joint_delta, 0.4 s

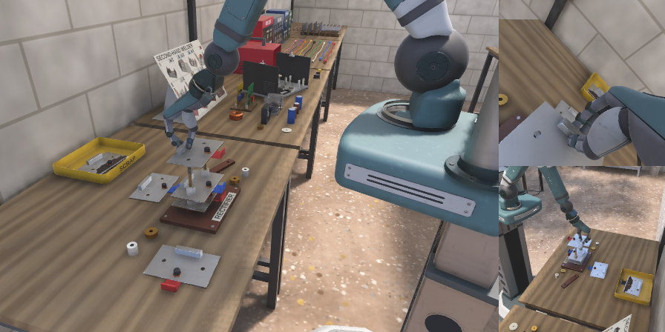R joints -15 31 123 -7 -4, 537 137 180, -5 -6 -100, 95 31 -6, 7, tips 16 36 124, 23 58 125, 6 58 124. Torso joints 764. Base. Camera -23 687 552, 48 -73 -49, -83 -56 2

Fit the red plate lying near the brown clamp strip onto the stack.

R499508505475478493t502519492i498488495m500494497 B500500500
